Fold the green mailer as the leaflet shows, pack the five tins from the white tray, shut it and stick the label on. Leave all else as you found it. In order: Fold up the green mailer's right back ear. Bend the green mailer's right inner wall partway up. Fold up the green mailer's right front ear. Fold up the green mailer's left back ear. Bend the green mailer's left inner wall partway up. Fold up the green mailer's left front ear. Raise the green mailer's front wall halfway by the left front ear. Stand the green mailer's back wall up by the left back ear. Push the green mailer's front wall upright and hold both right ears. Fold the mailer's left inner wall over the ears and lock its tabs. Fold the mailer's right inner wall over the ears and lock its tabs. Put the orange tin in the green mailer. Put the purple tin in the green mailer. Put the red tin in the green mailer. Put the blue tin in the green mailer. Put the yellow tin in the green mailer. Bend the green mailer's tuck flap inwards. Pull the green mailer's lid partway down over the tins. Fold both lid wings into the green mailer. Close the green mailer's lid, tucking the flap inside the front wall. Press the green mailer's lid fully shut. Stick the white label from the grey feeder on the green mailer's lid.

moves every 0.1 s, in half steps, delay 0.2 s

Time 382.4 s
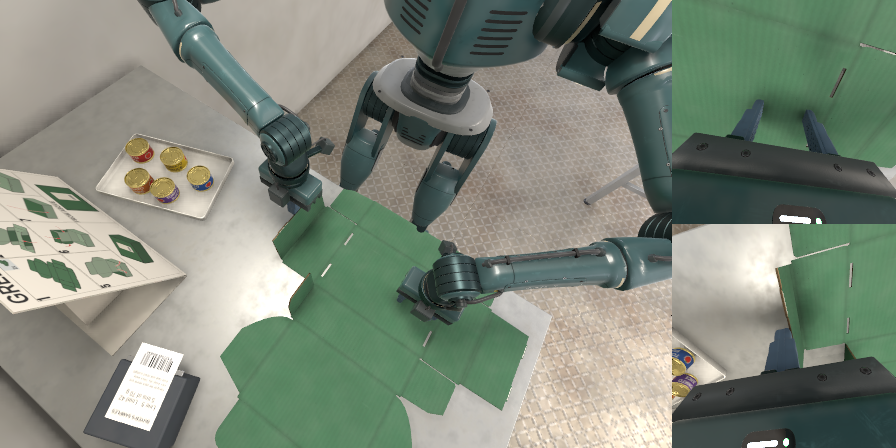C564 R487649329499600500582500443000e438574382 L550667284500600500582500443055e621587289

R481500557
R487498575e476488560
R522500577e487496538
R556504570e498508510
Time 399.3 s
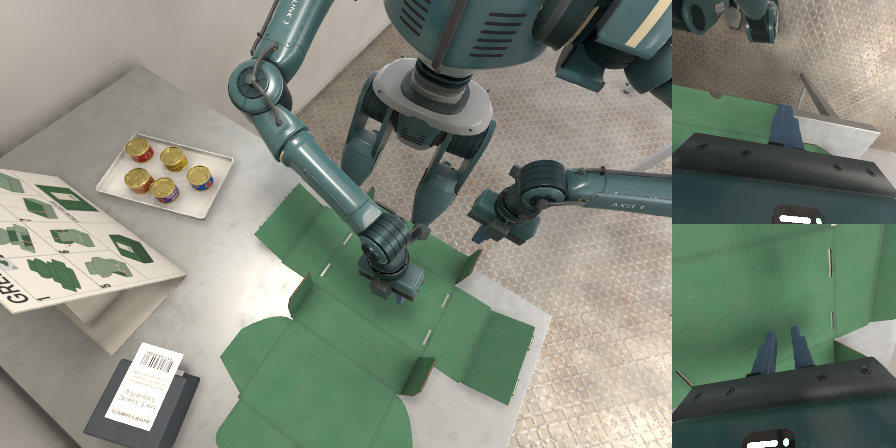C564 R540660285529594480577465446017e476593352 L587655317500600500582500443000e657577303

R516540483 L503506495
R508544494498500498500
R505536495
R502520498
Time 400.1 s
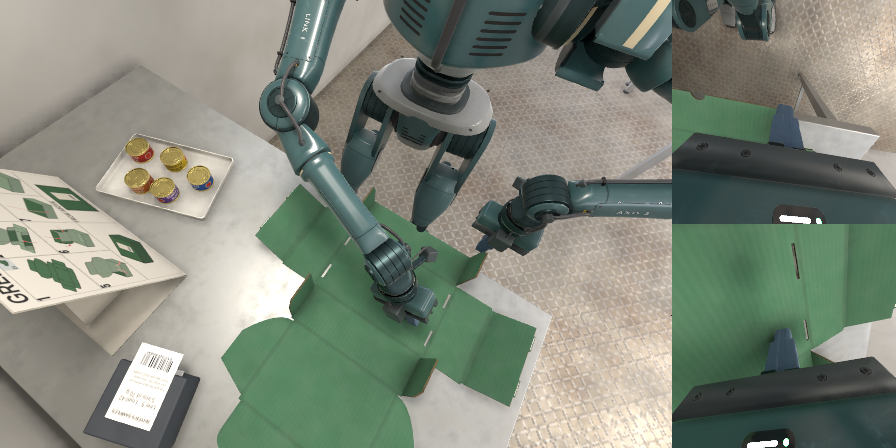C564 R549667276541586471571450451000e486600351 L590659315500600500582500443000e659577305

L490496492500498500500
L481490483
L482482480500498500500
L486474480
L486468479
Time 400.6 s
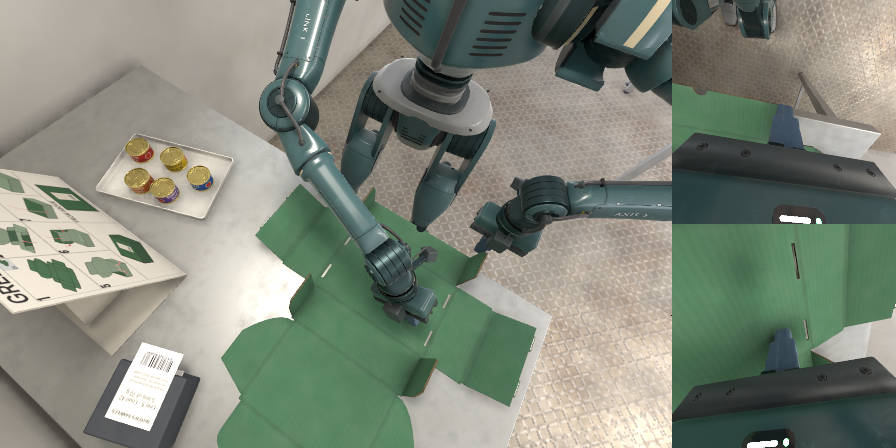C564 R549667276541586471571450451000e486600351 L587658313500600500583500444000e658577303

L483470476
L482472471
R499518504502500500500 L481472467
R499518504 L478474462
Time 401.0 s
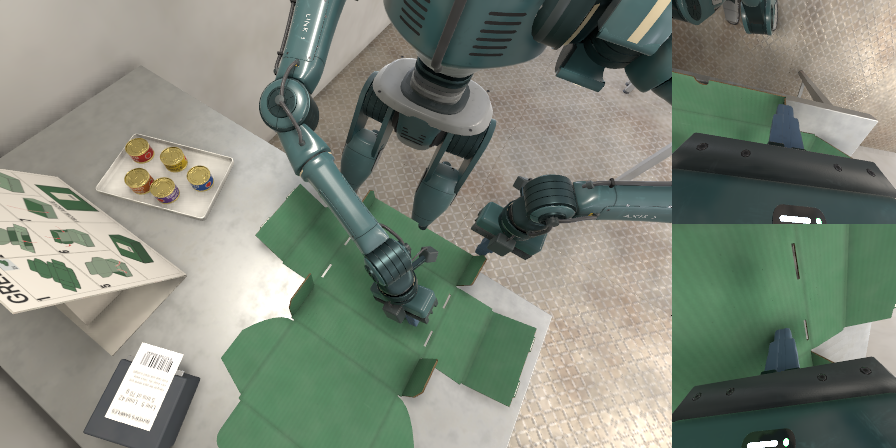C564 R549667275541586471571450451000e486600351 L585652310501600500583500444000e657576302

L471476455
L465480447
L464490443e466494476
L462502440
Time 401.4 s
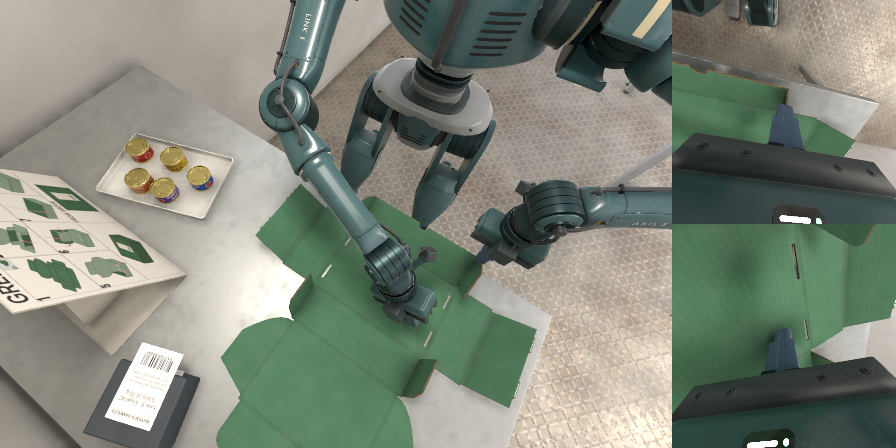C564 R549667275542586471571449451000e485600351 L580646303500600500583500444000e654574299

L462512440
L468520450
L476518460
L485496474
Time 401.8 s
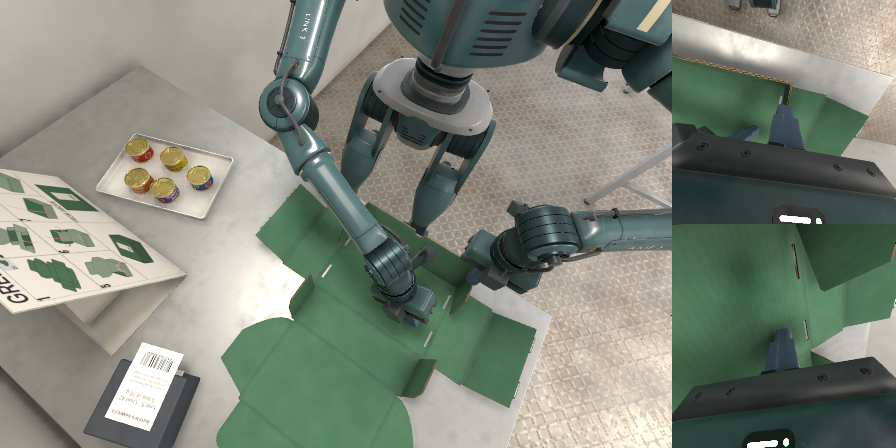C564 R549667275542586471571449451000e486600351 L573646291500600500583500444000e646574294

L489472483
L478464469
L465468445
L453482428
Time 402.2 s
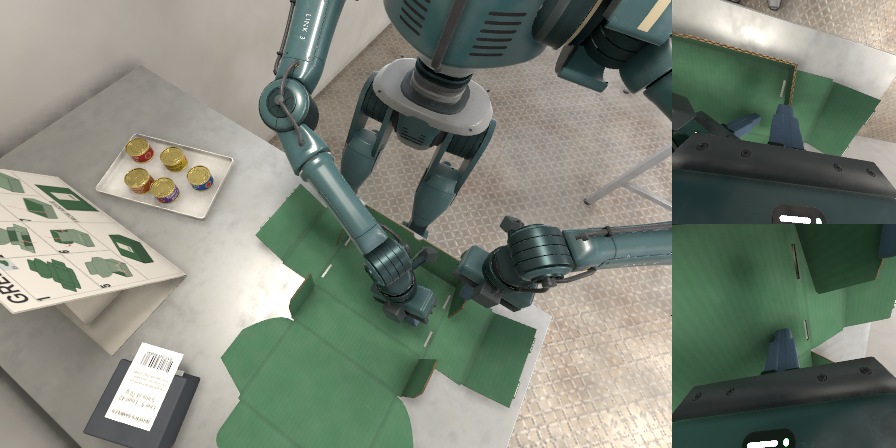C564 R549667275542586471571449451000e485600351 L569644285500600500583500444000e642575292

L446494420e438496476
L447502416
L445502414
L445504418
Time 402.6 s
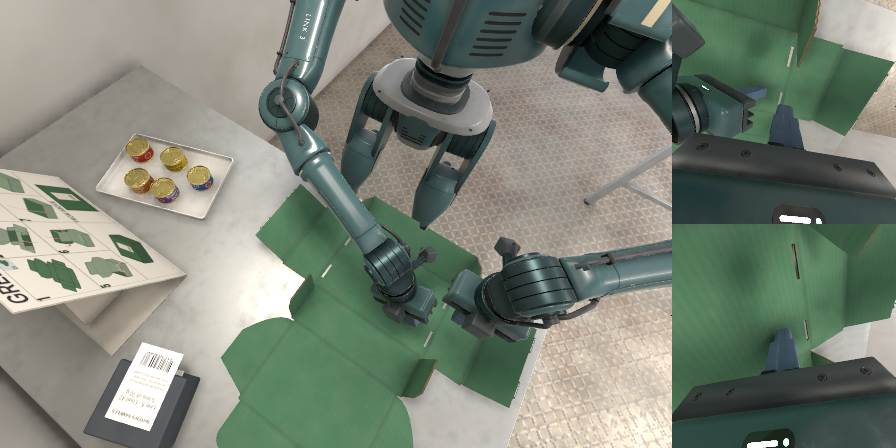C564 R549667275542586471571449451000e485600351 L559640271500600500583500444000e632574288

L445504418
L445506416
L447510418
L454522430
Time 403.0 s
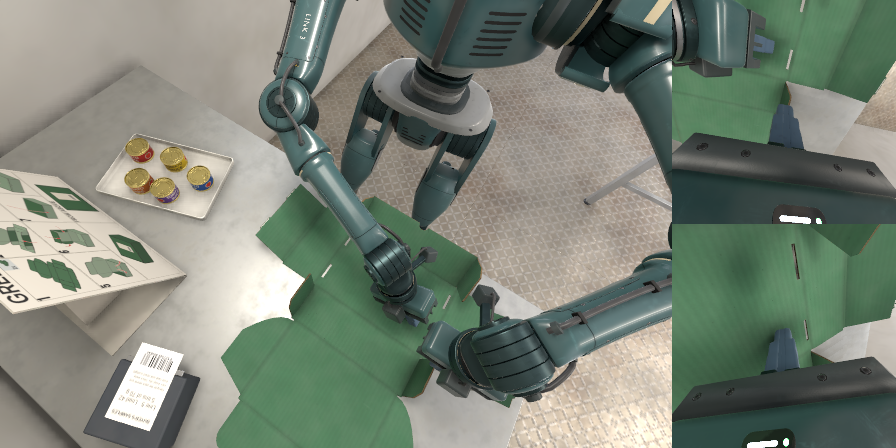C564 R549667275542586471571449451000e485600351 L545640251500600500583500444000e609575284

L465538445
L484560470
L496574491
L502568498
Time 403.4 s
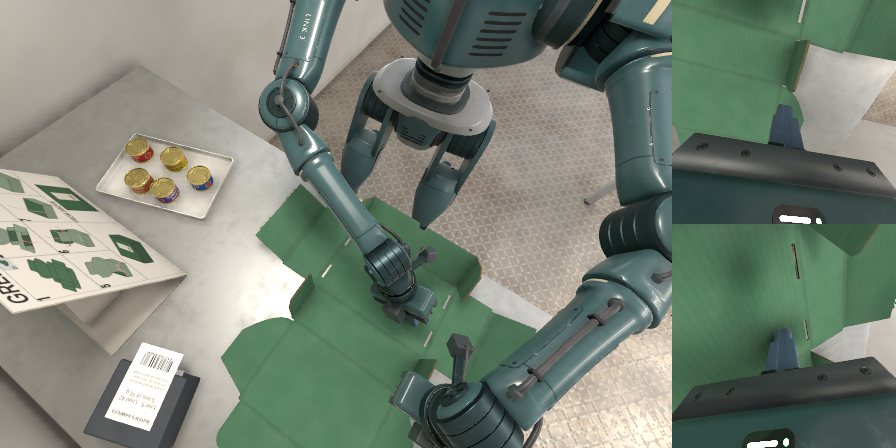C564 R549667275542586471571449451000e485600351 L537644239500600501583500444000e594577286

L502550500e490516508
L508526510
L514504520
L516486520
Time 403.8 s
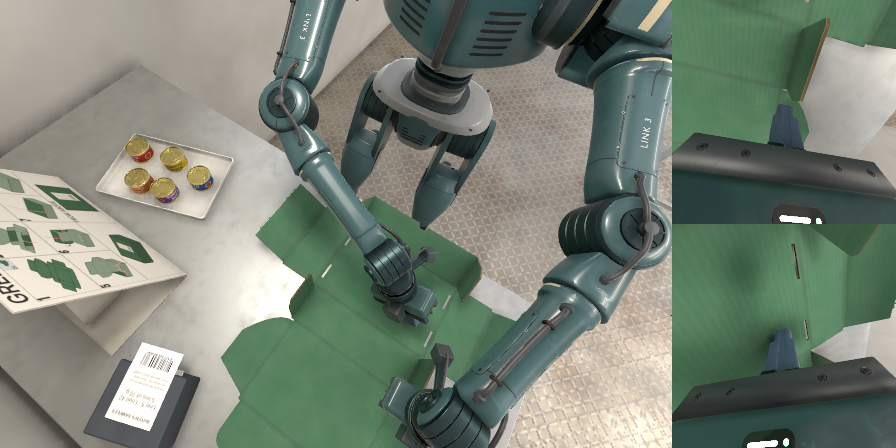C564 R549667275542586471571449451000e485600351 L537658238500600500583500444000e589583289

L515474518
L515470518
L516472520
L518472522
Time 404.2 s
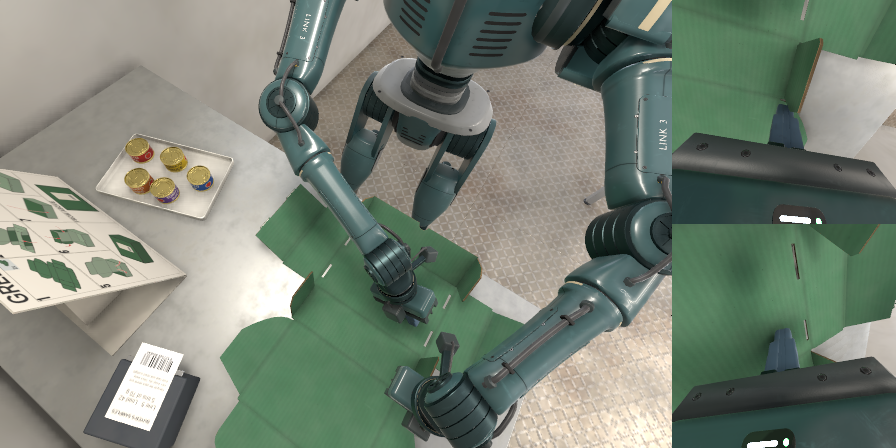C564 R549667275542586471571449451000e485600351 L539655242500600499583500444000e598581286

L519474525
L520474529
L525476536
L531480544
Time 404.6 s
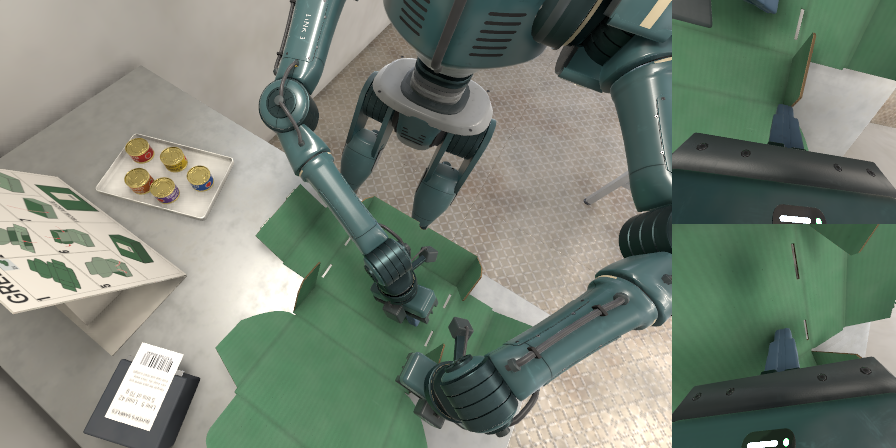C564 R549667275542586471571449451000e485600351 L542649246499600499583500444000e606579285

L536488551e555486502
L539498554
L539506554
L537516553
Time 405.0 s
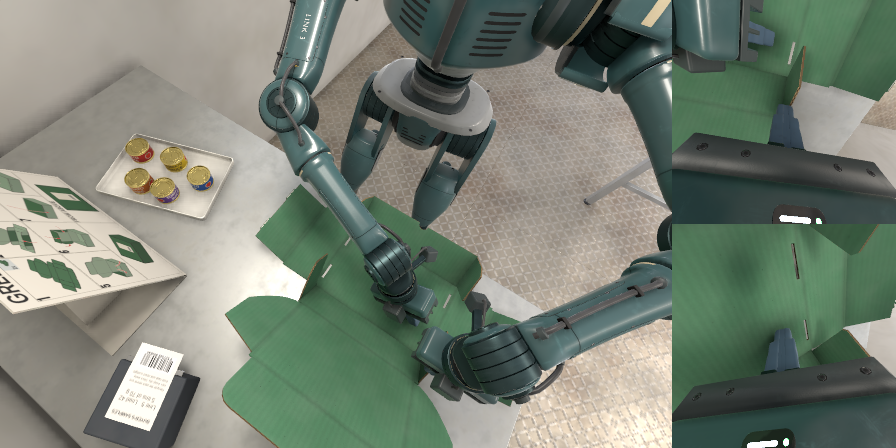C564 R549667275542586471571449451000e486600351 L548645255499600499583500444000e617576285

L534526549
L526530539
L517530524
L508522512
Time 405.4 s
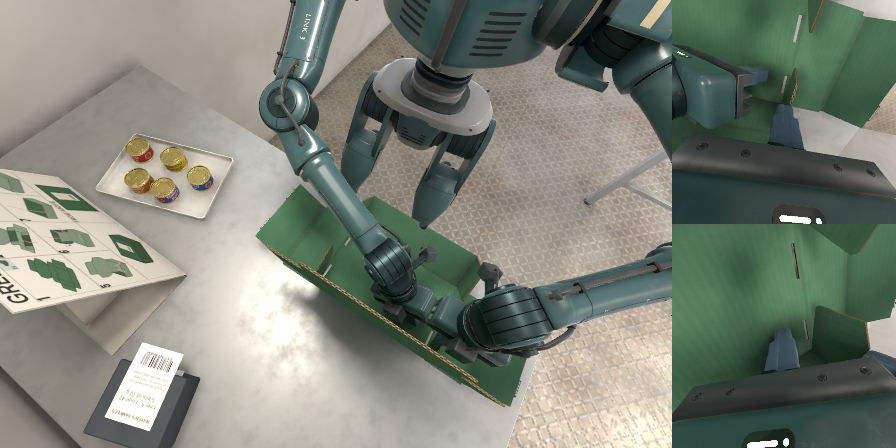C564 R549667275542586471571449451000e486600351 L557648268500600499583500444000e629577288

hold
L506522510
hold
R495516505
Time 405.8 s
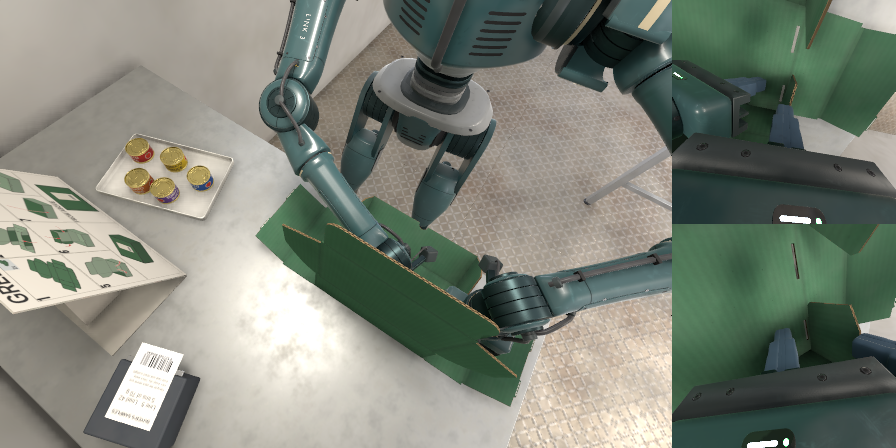C564 R549667275542586471571449451000e486600351 L558648269499600497583499444000e630577288

R486508517505500507500
R474496533508500510510
R458482552513502513508
R454464559515508516515
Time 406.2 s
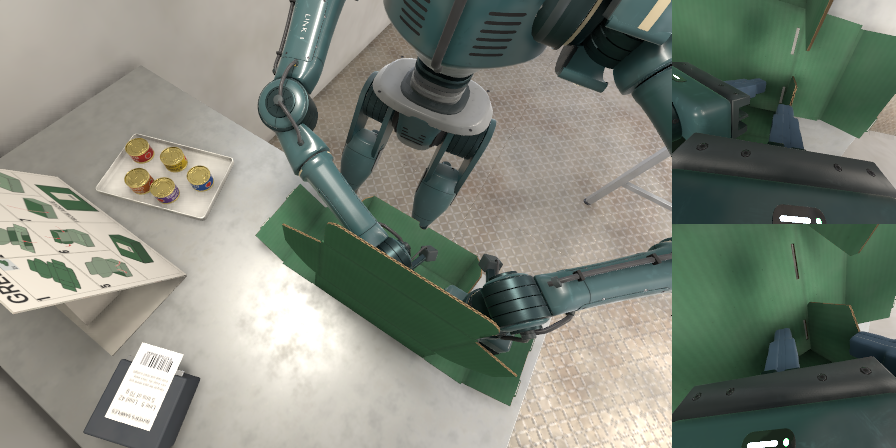C564 R548667277540587472572451451000e482599352 L558649270499600498583500444000e630577288

R463466553516518512500
R476476542517526508516
R482480535517532506500
R484480533515532505509
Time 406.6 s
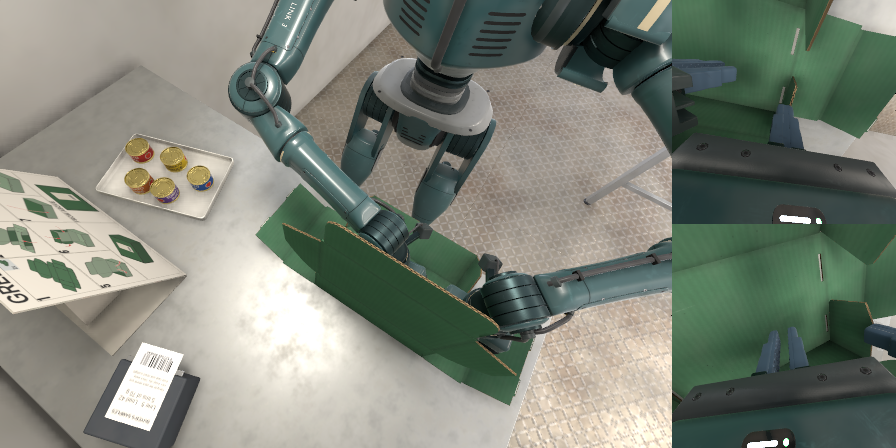C564 R540661288531592477572462442015e473595354 L558649270499600498583500444000e630577288

R484480535515532505500
R484480535517532506510
R484480533517532506500
R484482533515532505510
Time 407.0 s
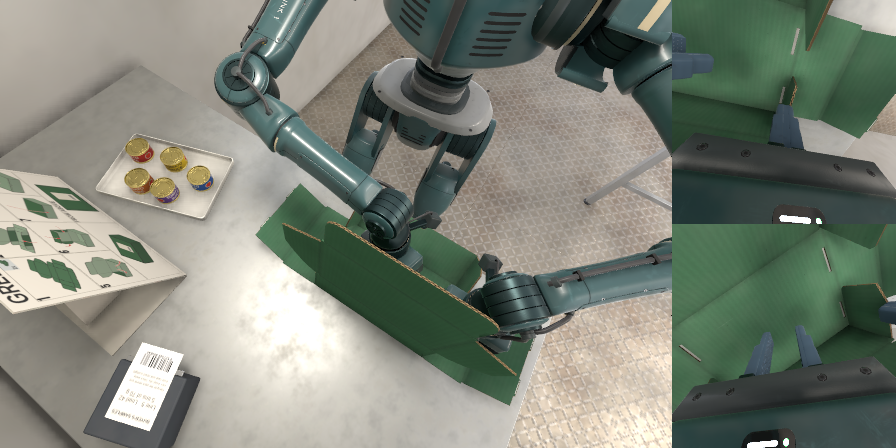C564 R537656296522596482557472422033e469592355 L558649270499600498583500444000e630577288

R484482535515532505500
R484482535515532505509
R489486532513534505500
R493490529509534504505
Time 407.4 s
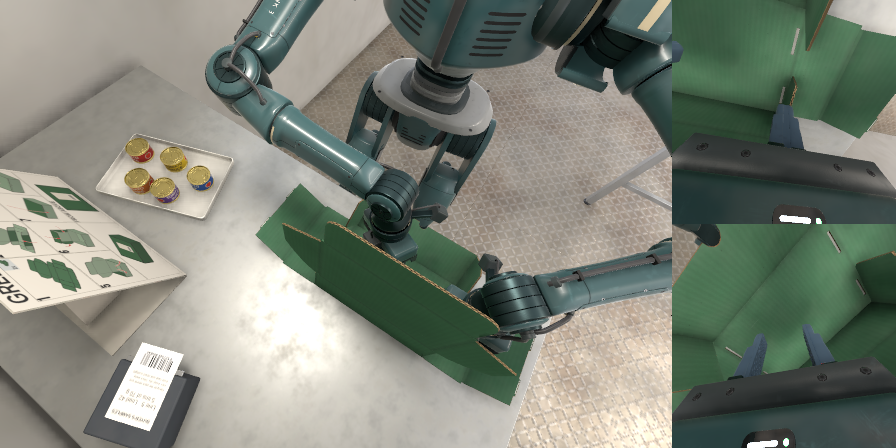C564 R533652304515598488536484408051e466590356 L558649270499600498583500444000e630577288

R498494528507534504500
R500496529505536503505
R500496529505536503500
R498496528505536503505
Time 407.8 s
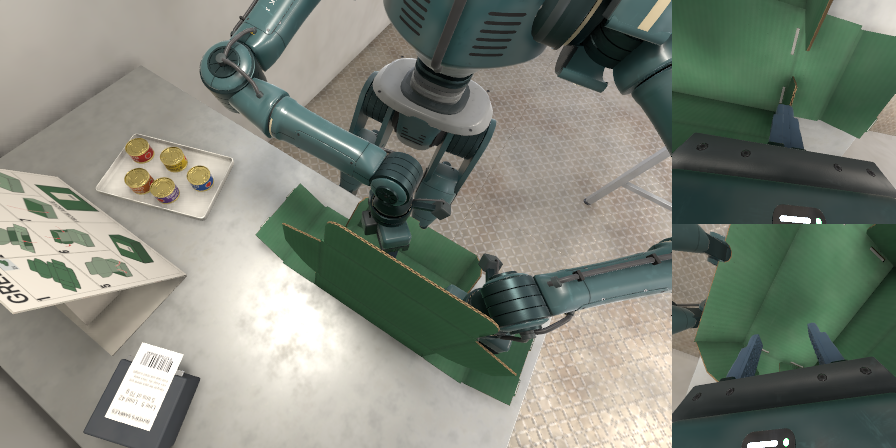C564 R532649311509599493512492401064e464589357 L558649270499600498583500444000e630577288

R498496528505536503500
R498496528505534503505
R498496528505534503500e500516508
R500496529505536503504
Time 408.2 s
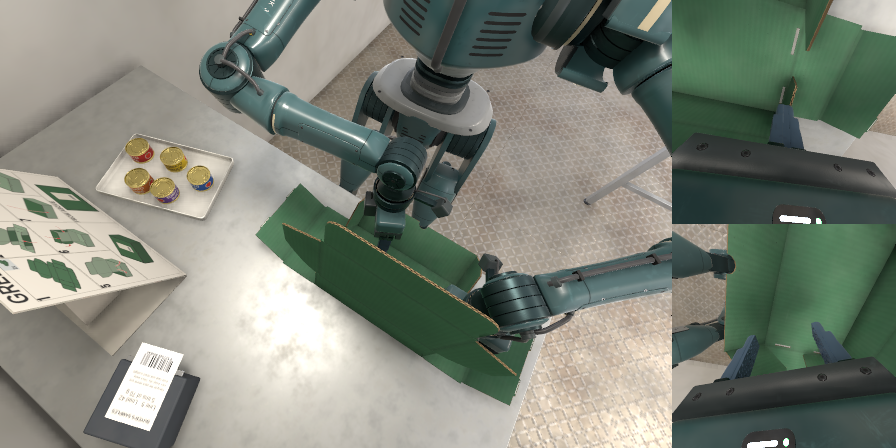C564 R531648317505600494485495401074e464591358 L558649270499600498583500444000e630577288

R500496529506536501500
R496496528506534501505
R480502534505530503500
R464506535505522503500
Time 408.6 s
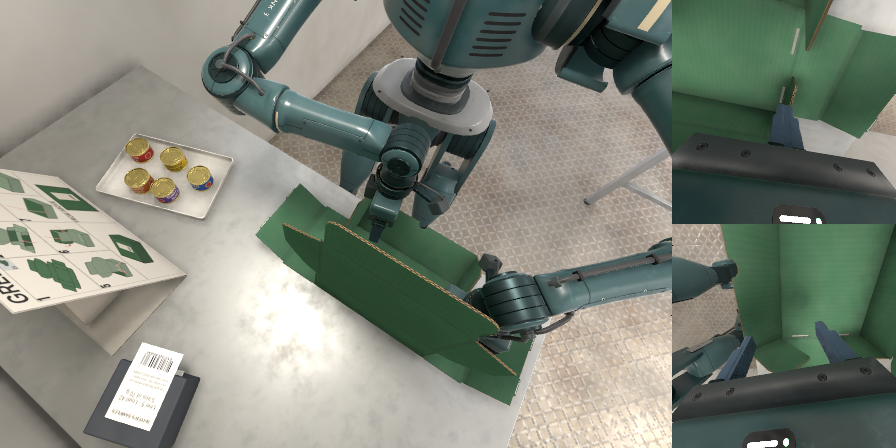C564 R531647324502600497459498409083e463594360 L558649270499600498583500444000e630577288

R457508529504512501500
R459508518
R466504495500500500500
R472498471
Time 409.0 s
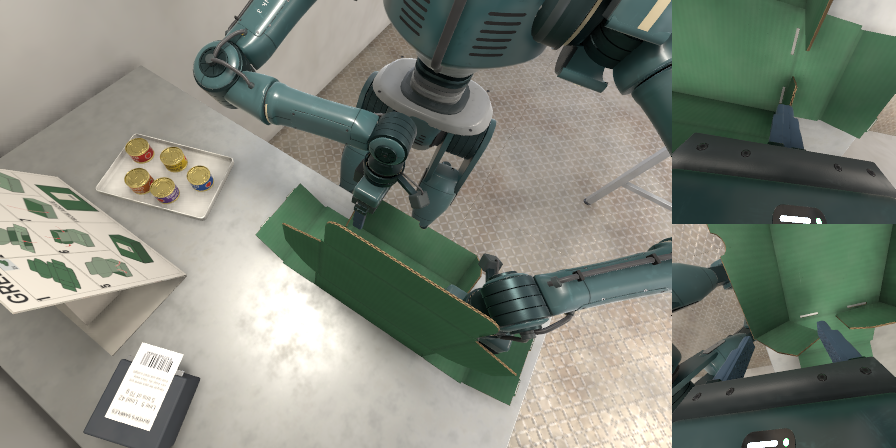C564 R523647332500600500444500417088e456595367 L558649270499600498583500444000e630577288

R470492452
R467492446500500500495
R464502443
R465514445500500502488 L505514503
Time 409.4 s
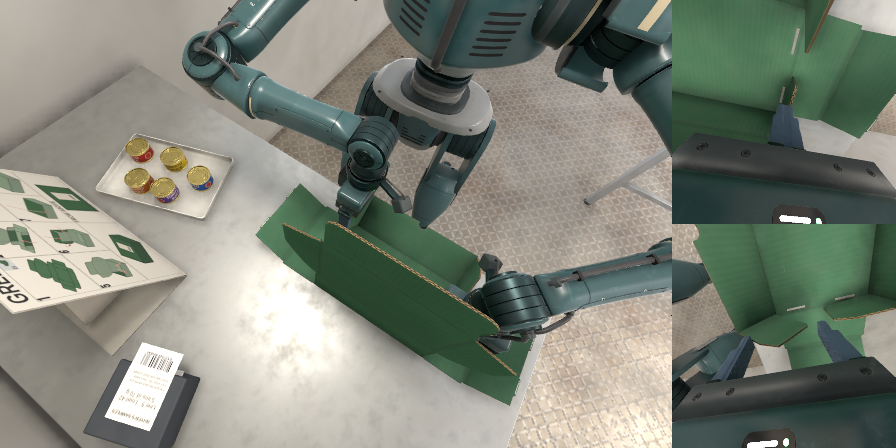C564 R517647327500600500444500417089e454592368 L558649270499600498583500444000e630577288

R472522453 L505498503
R479524465 L506478501504500499500
R487518483 L521466486503498507500
L543468471500498516510
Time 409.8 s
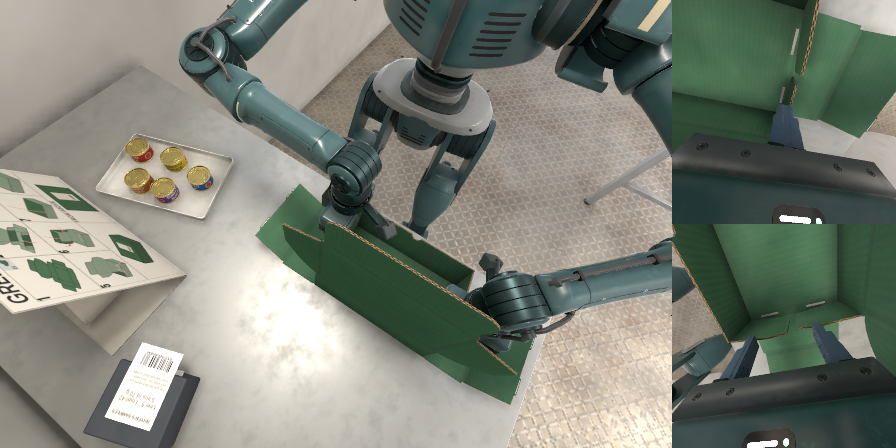C564 R510648315500600501444501417076e455590366 L559648270500600499583500444000e631577288

L565490457499498524506e583482533
L575508449500496527505
L578516446500496527500
L580516446498496526504
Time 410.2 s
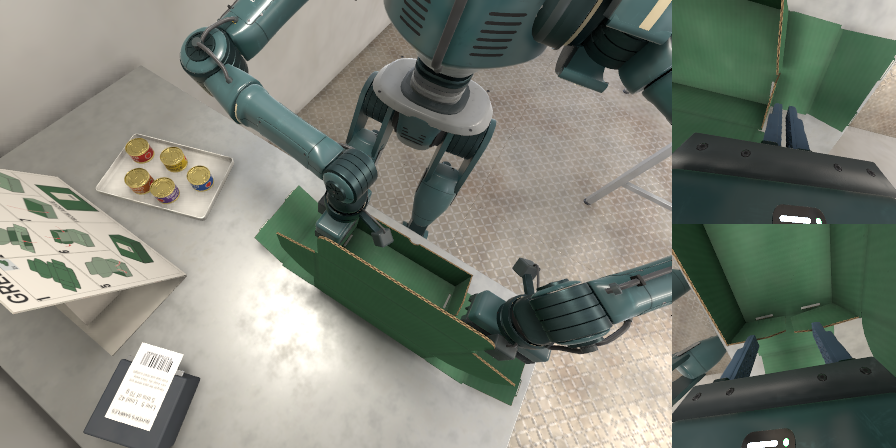C564 R509648314500600500444500417075e455590366 L567643265489599499583509445007e642574292

L582516445498496528500
L582516447500496529503
L580514446498498526500
L575518449497498524504
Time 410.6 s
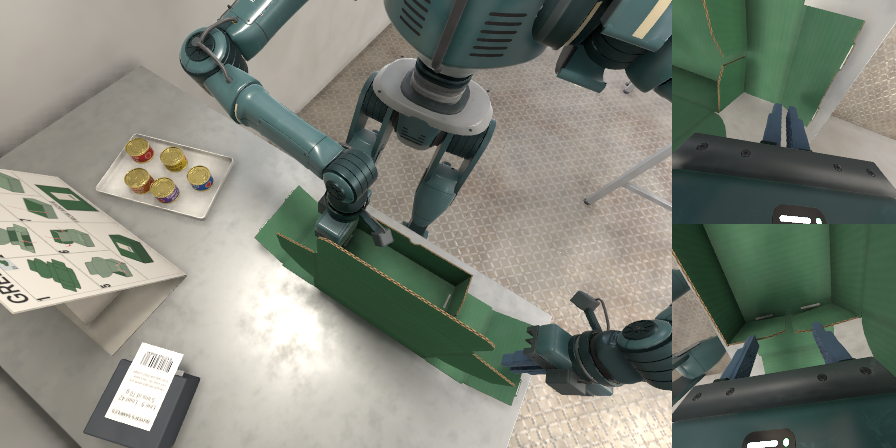C564 R509648314500600500444500417075e455590366 L587646252466594498580528448011e659573303

L551544466497498516500
L522568484496498507495
L500568498496500499500
L493552503e486514491
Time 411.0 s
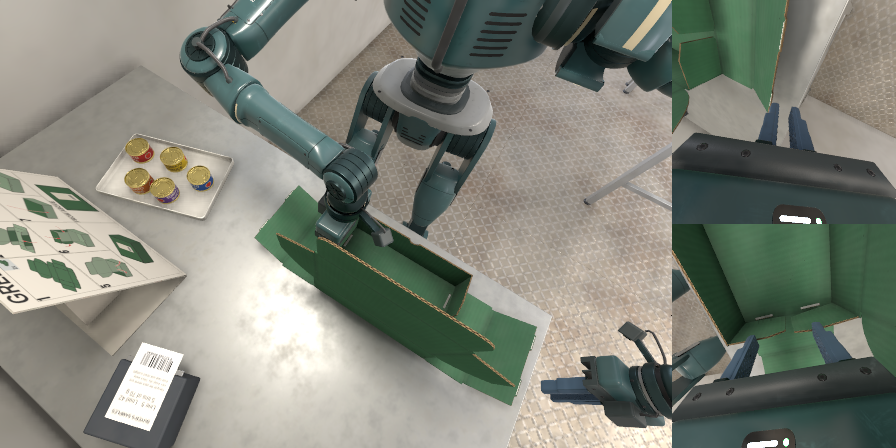C564 R509648314500600500444500417075e455590366 L600652243452588496577539449015e661575306

L493530503
L498510500498500498500
hold
hold
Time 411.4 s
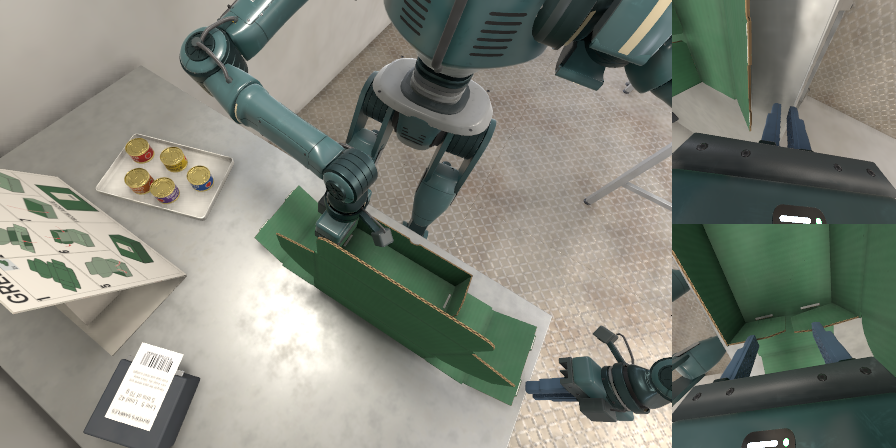C564 R509648314500600500444500417075e455590366 L600663243453588494577538448010e659578304

L483502511502498502500
L466502523503498503503
L454500531505498505500
L450496532505498507504
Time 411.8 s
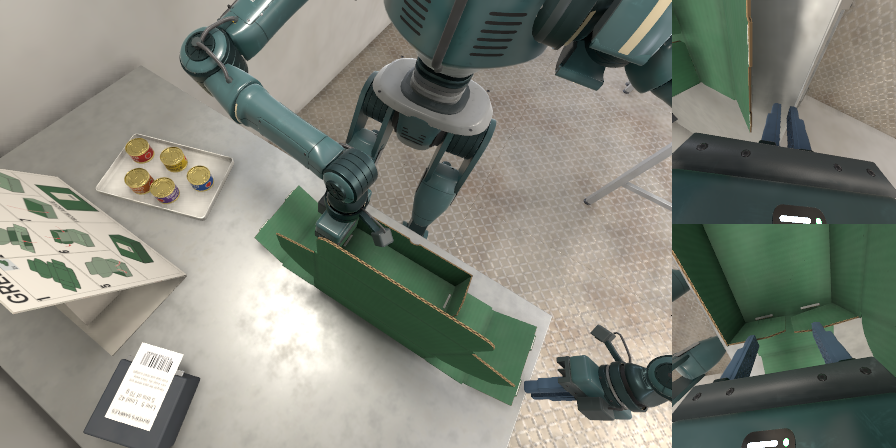C564 R509648314500600500444500417075e455590366 L599663244453588494577538449010e659578305

L450486532
L449478534502502502509
L454470531503502503500
L461464526507502506519
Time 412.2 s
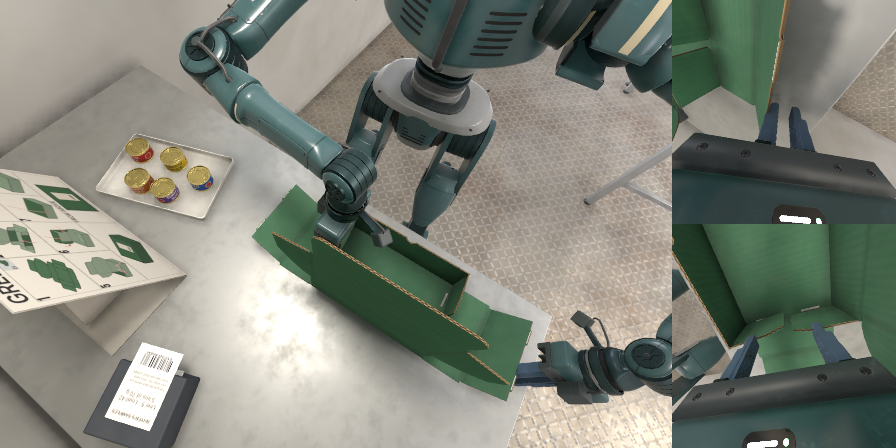C564 R509648314500600500444500417075e455590366 L590660250449586495576542451016e660577305

L457458527509502514500
L455462529512500519534
L450476532512500519500
L446488533511502517525e493502494
